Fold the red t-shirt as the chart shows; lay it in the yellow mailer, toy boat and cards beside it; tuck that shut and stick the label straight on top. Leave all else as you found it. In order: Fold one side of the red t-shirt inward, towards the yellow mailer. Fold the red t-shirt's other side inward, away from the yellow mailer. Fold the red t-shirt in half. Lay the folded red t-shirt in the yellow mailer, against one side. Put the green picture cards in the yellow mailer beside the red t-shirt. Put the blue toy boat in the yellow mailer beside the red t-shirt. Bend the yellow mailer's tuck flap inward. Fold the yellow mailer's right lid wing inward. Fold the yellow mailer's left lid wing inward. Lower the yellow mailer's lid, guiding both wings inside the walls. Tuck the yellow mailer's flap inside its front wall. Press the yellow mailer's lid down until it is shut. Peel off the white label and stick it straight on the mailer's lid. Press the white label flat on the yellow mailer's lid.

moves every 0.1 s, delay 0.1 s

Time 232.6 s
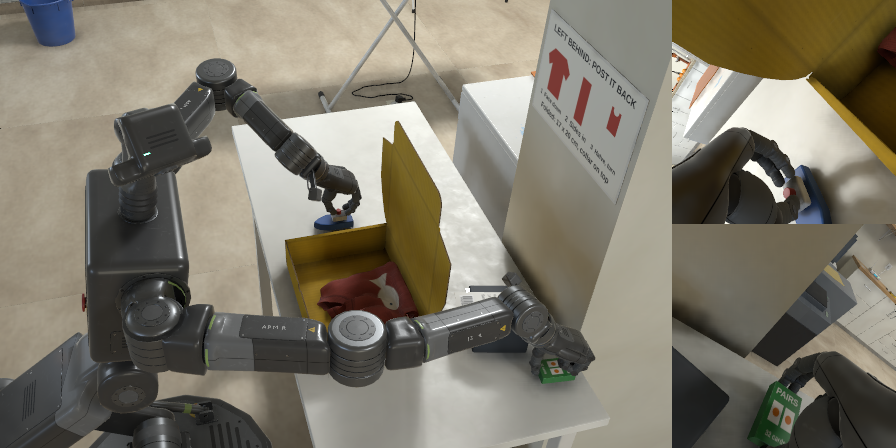C541 R606789477502600501599498514062t515507624i524583625m507583625r490542556l478542551e507737445 L502785590496598517403501475013t515466623i523437624m506438624r490458556l478458551e429728636

R484474489e495480471 L495482507t500505502i500498501m500499502r500502510l501503509
R486481490500499500500 L495487505t499502502i500502501m500502501
R492491495 Lt499501502m500503501
L499499500t500497500i500504500m500505500
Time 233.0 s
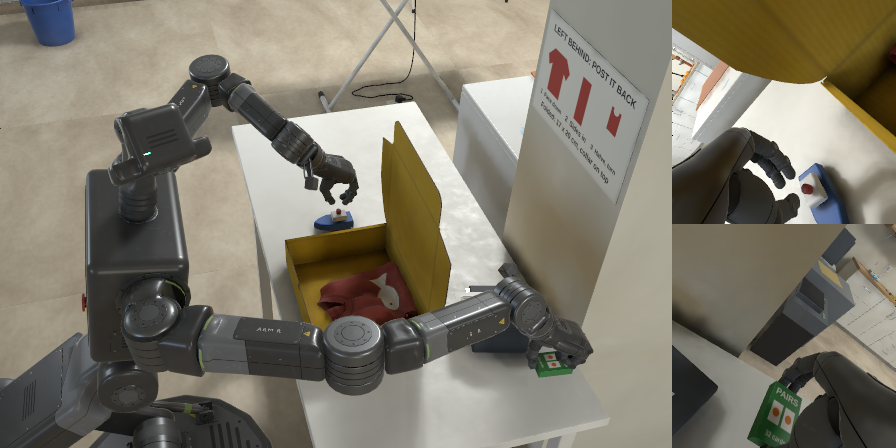C541 R602781474502600500599498515062t515507624i524583625m507583625r490542556l478542551e506732436 L501779592496598518403501475014t515468624i523438625m506440625r490460565l479461558e426727637

Lt500495500i500505500m500505500
L500499500t500495500i500505500m500505500
Li500505500m500505500
Lt500500501i500502500m500499500
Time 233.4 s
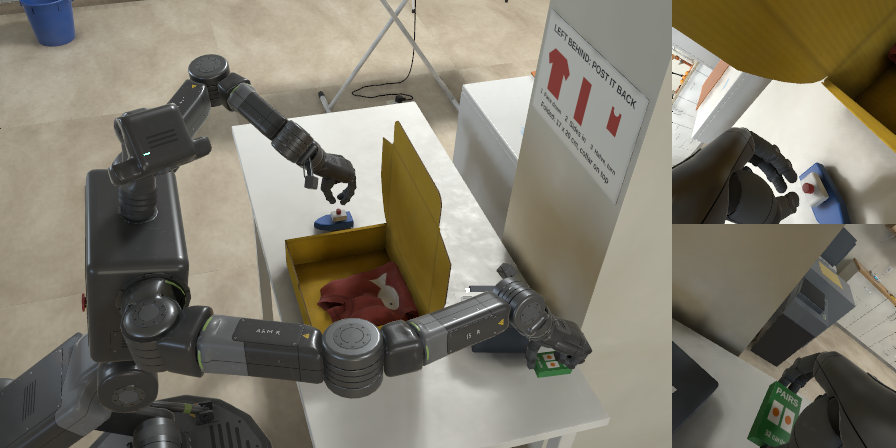C541 R602781474502600501599498515062t515507624i524583625m507583625r490542556l478542551e506732436 L501780592496598517403501475003t515463624i523443626m506446625r490460566l479461559e426727637

R492492495 L497497502t500508500i500492500m500489500
R483484490 L496495506499500500500t500514500i500486500m500483500
R476477485500499500500 L495493509t500517500i500484500m500481500
R472476485 L494492509498500500500t500518500i500481500m500482500
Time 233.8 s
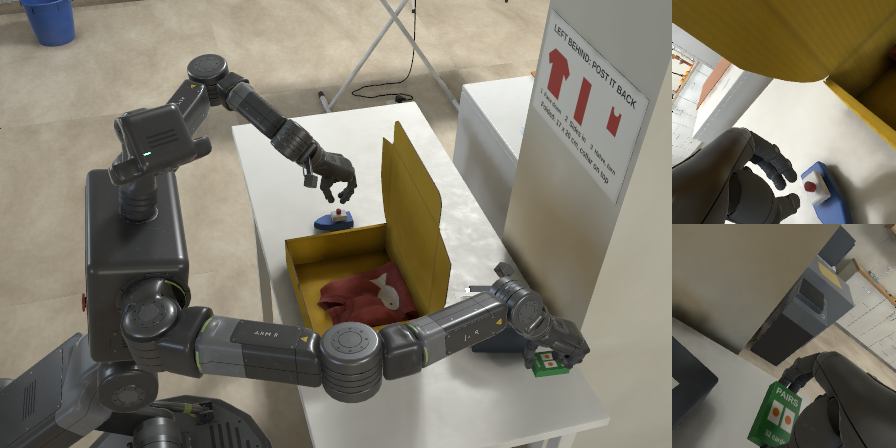C541 R598778472502600500599498515062t515507624i524583625m507583625r490542556l478542551e503728427 L500779594496599517403500475021t515471625i523435626m506435625r490460566l479461559e423727638

R470478484500498500500 L494492510i500487500
R466480483 L495493511
R462484480500498501500e478491461 L495495512499499499500
R458486479500498501500e475491461 L495496511
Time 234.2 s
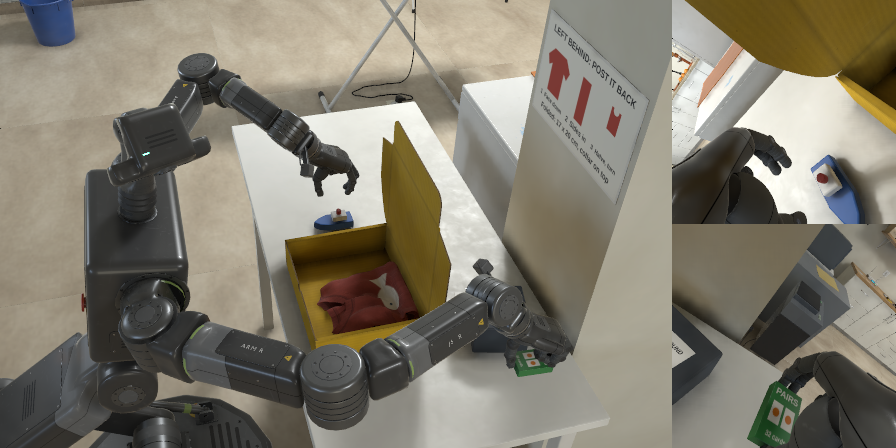C541 R586770465503600500598497517062t515507624i524583625m507583625r490542556l478542551e495724412 L498776598496599515403500475051t515486625i524420626m506420625r490460566l479461559e418728640

R456488479500497501500 L494496511
R454489481 L495496511
R453491485500498501500 L495498511499500500500
R452492489500498501500 L496498510
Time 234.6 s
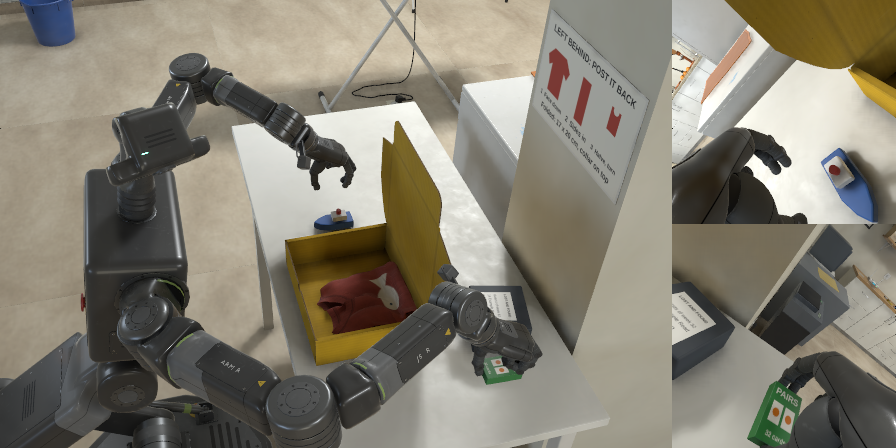C541 R569765457502600500598498520062t515507624i524583625m507583625r490542556l478542551e484724397 L497775602497599514403500475051t515486625i524420626m506420625r490460566l479461559e413728641

R452493493500498501500 L495498510
R451494496500498501500 L495497510
R451494501500498501500 L495497509
R450495504e478502484 L496498509e495501500
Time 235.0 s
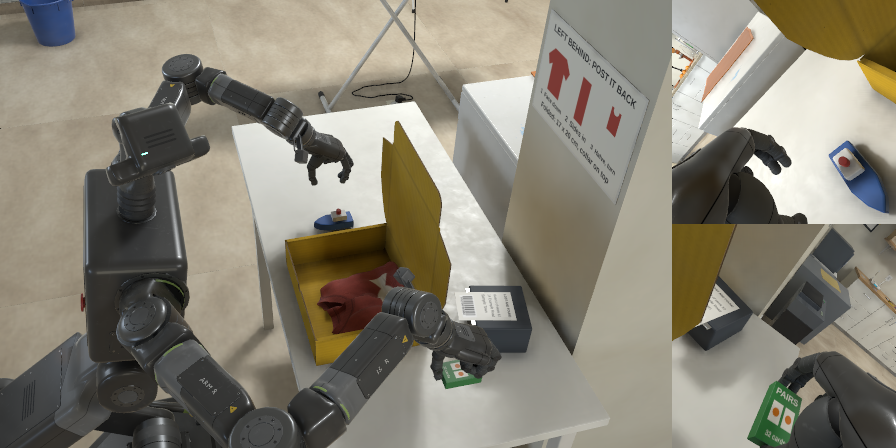C541 R550763455502600500597498523062t515507624i524583625m507583625r490542556l478542551e474726387 L495774606497599513403500475051t515486625i524420626m506420625r490460566l479461559e409729642

R451496509500498501500t502512500r500501500e483500488 L496498508
R453497515 L496498508
R457496524 L497498506
R463498533 L498500505
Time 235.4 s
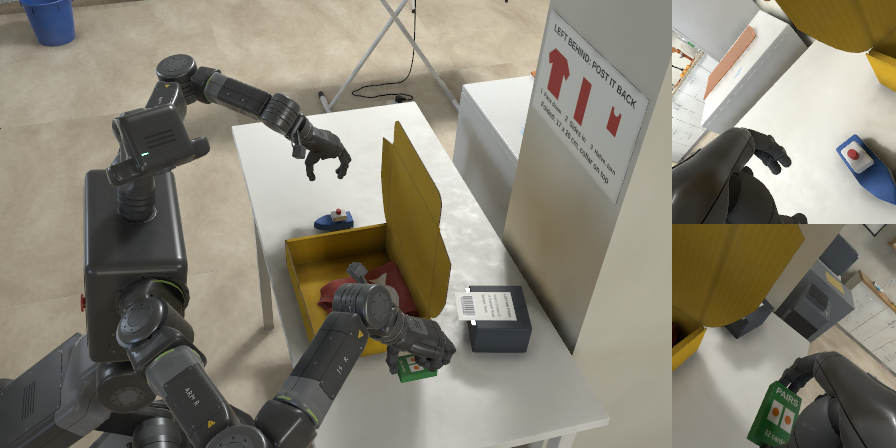C541 R531762459502600501597498525062t516507624i524583625m507583625r490543556l478542551e469726384 L494774609497599513403500475051t515486625i524420626m506420625r490460566l479461559e406730642

R470498541500499500500 L498500504
R476498546e528481526 L498499504
R480498548t499512500e531476533 L498499504
R482499549
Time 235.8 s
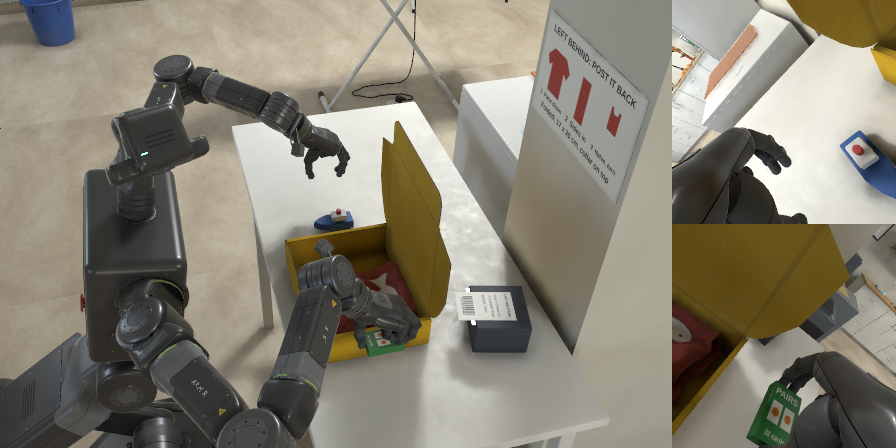C541 R520761476502600501597498525062t516507624i524583625m507583625r490543556l478542551e479719393 L493774611497599513403500475051t515486625i524420626m506420625r490460566l479461559e405730642

R484499550 L499498502
R485501550 L499499501
R487500549 L499499501
R489501546e523485550 L499499501
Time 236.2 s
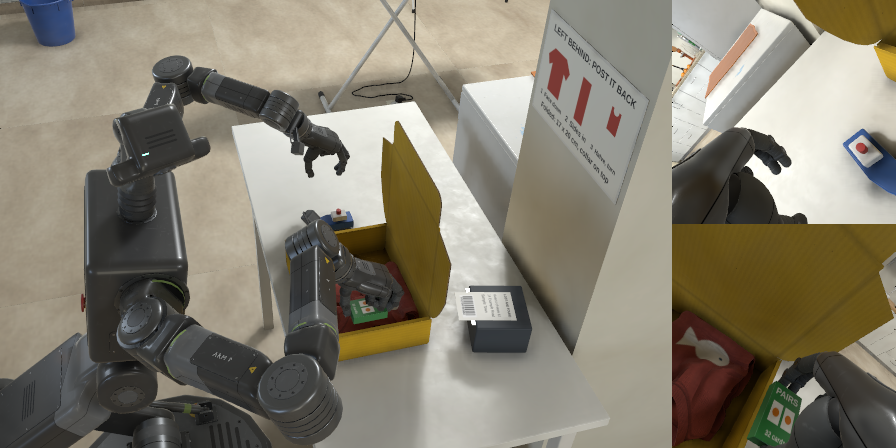C541 R514762496502600500597498525062t515506625i524583625m507583625r490543556l478542551e492712411 L493774612497599513403500475051t515486625i524420626m506420625r490460566l479461559e404731642

R491501546e520487549
R493501545e516488550 L498498500
R494501546
R496502545 L499500500
